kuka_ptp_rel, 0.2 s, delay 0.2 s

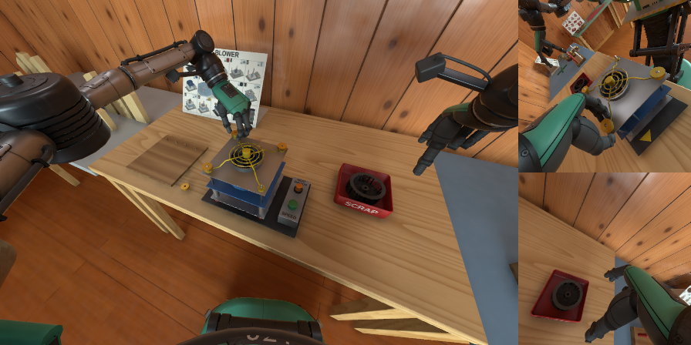R joints 116 82 -95 132 -116 94 -99, 438 -323 227, 0 0 -100, 82 -57 0, 96, tips 15 -12 123, 23 106 124, 6 106 126, -10 40 66, -22 39 60. L joints 99 22 -89 47 125 -95 -96, 576 112 164, 2 1 -100, 54 84 2, 29, tips 16 -24 124, 24 -68 125, 6 -69 125, -10 -42 57, -22 -41 51. Torso joints 233. Base. Head 4 41. Camera 143 5 481, 65 5 -75, 7 -100 -1

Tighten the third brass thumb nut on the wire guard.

R: PTP_REL {A1 -0.03, A2 -0.06, A3 -0.03, A4 -0.04, A5 -0.02, A6 -0.01, A7 0.03}
L: PTP_REL {A1 3.16, A2 7.85, A3 -4.60, A4 14.35, A5 -7.90, A6 15.85, A7 26.76}
L: GRIP(33.6)
L: SET_little({little_x 0.1, little_y 0.0, little_z 3.7})
